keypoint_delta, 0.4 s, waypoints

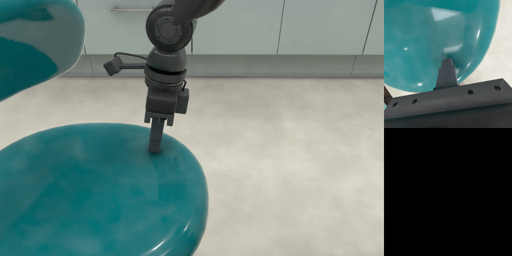R -67 474 585, -16 98 -12, -2 12 99, 0. Camera 1033, 0 60 80, 100 0 0

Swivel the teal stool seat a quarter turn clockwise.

R512506484494501503499501503
